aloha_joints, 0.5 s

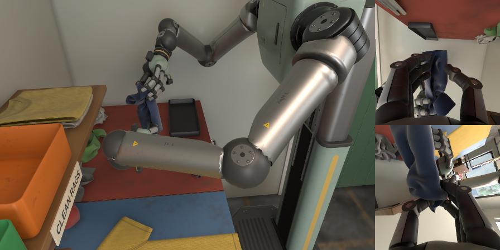R joints 34 30 -25 119 -70 -17 -8, 529 17 1116, 34 82 -47, -85 48 22, 0, tips 0 -3 141, 23 0 144, 0 13 148, -23 1 143. L joints 50 37 -54 74 -69 34 -71, 542 53 989, -15 -92 -35, 99 -16 -1, 27, tips 0 23 144, 23 -22 146, 0 -21 146, -23 -21 146. Torso joints 812. Base. Camera 444 830 1511, -5 -84 -54, -100 7 -3
[0.872, 0.638, -0.938, 1.297, -1.209, 0.596, -1.241, 0.21, 0.000, 0.023, 0.144, 0.023, -0.022, 0.146, 0.000, -0.021, 0.146, -0.023, -0.021, 0.146, 0.595, 0.519, -0.433, 2.079, -1.215, -0.298, -0.147, 0.00, 0.000, -0.003, 0.141, 0.023, 0.000, 0.144, 0.000, 0.013, 0.148, -0.023, 0.001, 0.143, 0.812, 0.000, 0.000, 0.000]

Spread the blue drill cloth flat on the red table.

[0.816, 0.673, -0.907, 1.385, -1.187, 0.574, -1.211, 0.12, 0.000, 0.017, 0.143, 0.023, -0.018, 0.146, 0.000, -0.017, 0.146, -0.023, -0.018, 0.146, 0.562, 0.532, -0.433, 2.141, -1.211, -0.315, -0.121, 0.00, 0.000, 0.005, 0.137, 0.023, -0.001, 0.143, 0.000, 0.000, 0.143, -0.023, -0.001, 0.143, 0.812, 0.000, 0.000, 0.000]
